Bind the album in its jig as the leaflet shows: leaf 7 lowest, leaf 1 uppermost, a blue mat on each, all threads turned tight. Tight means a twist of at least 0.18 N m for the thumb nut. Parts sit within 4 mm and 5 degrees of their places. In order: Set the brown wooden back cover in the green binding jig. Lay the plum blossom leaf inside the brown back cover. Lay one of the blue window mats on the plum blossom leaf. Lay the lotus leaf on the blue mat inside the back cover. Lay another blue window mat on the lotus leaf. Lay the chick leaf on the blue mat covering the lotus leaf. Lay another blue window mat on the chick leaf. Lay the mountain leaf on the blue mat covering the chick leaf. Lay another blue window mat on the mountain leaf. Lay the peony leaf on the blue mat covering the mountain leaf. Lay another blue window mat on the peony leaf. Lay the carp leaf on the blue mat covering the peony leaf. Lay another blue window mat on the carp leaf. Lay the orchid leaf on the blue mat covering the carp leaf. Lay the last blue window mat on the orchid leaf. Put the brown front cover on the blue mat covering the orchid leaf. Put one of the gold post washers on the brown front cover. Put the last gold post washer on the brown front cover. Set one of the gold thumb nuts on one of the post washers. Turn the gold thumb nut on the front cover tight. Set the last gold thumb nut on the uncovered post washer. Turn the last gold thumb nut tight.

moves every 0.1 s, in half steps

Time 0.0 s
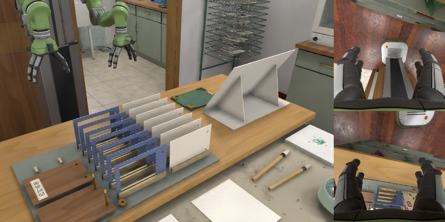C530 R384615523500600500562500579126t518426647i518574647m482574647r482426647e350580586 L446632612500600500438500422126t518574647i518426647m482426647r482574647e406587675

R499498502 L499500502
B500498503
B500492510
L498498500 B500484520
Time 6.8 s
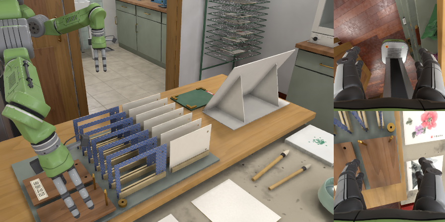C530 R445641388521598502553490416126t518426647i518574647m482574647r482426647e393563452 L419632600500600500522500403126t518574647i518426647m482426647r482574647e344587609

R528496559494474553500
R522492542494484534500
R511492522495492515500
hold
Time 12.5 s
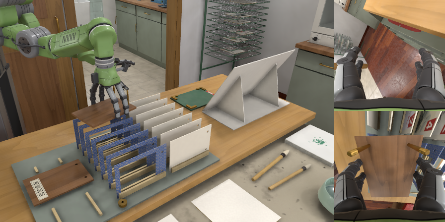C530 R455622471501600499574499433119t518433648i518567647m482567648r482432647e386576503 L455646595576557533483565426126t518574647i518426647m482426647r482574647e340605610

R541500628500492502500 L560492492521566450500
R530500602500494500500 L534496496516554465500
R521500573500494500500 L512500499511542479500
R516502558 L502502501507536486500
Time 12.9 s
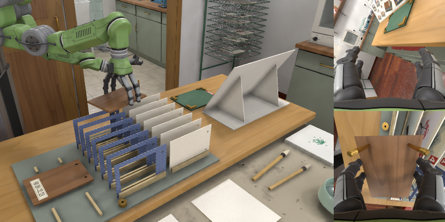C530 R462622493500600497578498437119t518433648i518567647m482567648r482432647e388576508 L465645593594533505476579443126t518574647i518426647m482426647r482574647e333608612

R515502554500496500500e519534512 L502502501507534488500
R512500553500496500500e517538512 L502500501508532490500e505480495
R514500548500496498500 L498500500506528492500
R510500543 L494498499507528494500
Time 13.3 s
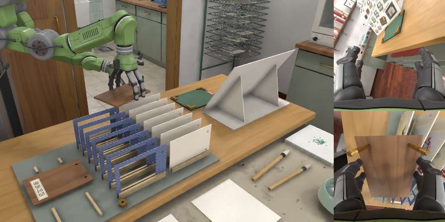C530 R465623503500600497579498439119t518433648i518567647m482567648r482432647e390580511 L466645592595527487470583453126t518574647i518426647m482426647r482574647e334600611

R509500539500498500500 L485500499506530499500e546400493
R507504539500496500500 L479508491505532503500
R509500539 L483508488505530505500
R509500539500496500500 L488504493507526503500
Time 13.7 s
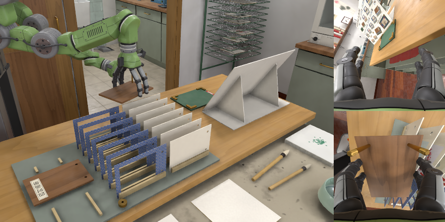C530 R467624511500600497580498441119t518433648i518567647m482567648r482432647e392580513 L463646590591528470462585463126t518574647i518426647m482426647r482574647e342585610

R512504553500496500500 L483504490509534504500e515490503
R521510581500494500500 L471504480517550510500e509500504
R527518605500492500500 L457506473525562517500e515498505
R532524618500492500500 L448502473532568521500e522494505
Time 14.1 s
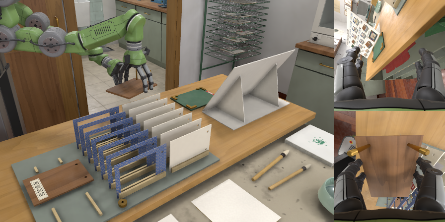C530 R472626527500600496583498444119t518433648i518567647m482567648r482432647e397580518 L457647586575539446448584488126t518574647i518426647m482426647r482574647e344584610

R533534624500492500500 L445498478539570524500
R534540626502490500500 L450490487549568523500
R532544624502490500500 L456480498554564520500
R525548622504490499500 L466470512559556517500
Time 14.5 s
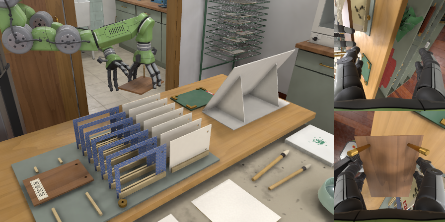C530 R479635553499600496586499450119t518433648i518567647m482567648r482432647e407580529 L446647583537568437441570540126t518574647i518426647m482426647r482574647e349583611

R515550622504490499500 L476466520558546511500
R500550623504488499500 L486468520547534505500
R486546623505488497500 L493476514530522503500
R472542616505488497500 L497486507515510501500
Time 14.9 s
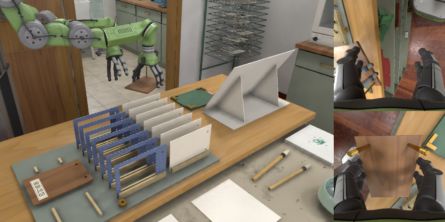C530 R480645578499600498590500457119t518433648i518567647m482567648r482432647e413579542 L442642588519588456452547574126t518574647i518426647m482426647r482574647e352582610

R463536605505490497500
R467524578504492499500
R476514547504494499500t500525503r500541503
R491504521
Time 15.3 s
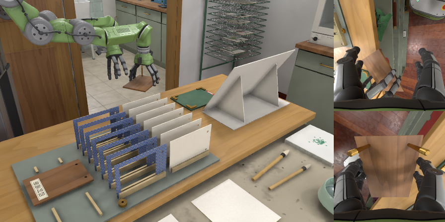C530 R474651596499600500592500462119t518433648i518567647m482567648r482432647e412579550 L442642589519589458453546575126t518574647i518426647m482426647r482574647e353582610

hold
hold
R497498497
hold
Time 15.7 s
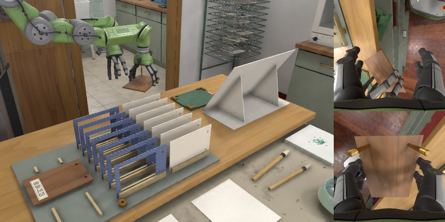C530 R474652596500600501593500462119t518433648i518567647m482567648r482433647e412579550 L442642588519589458453546575126t518574647i518426647m482426647r482574647e353582610

hold
hold
R499498494 L497498497
R498498492 L495498497
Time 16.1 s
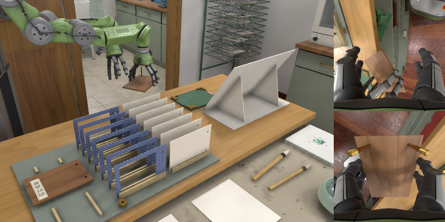C530 R473652596500600501593500462119t518433648i518567647m482567648r482433647e412579550 L442642588519589458453546575126t518574647i518426647m482426647r482574647e353582610

hold
hold
hold
B501502498
